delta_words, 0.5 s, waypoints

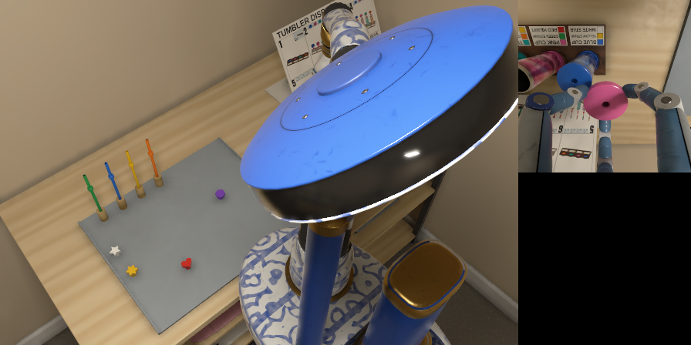R 175 1010 1069, -1 100 0, -99 -1 -16, 50, tips 0 -32 146, 30 18 146, -28 17 146. Base. Camera 2084, -1 79 62, 100 2 0

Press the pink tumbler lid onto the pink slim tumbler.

R right 134 up 6 away 89 tipaway 0 close 15t500530486i462478477m538478476
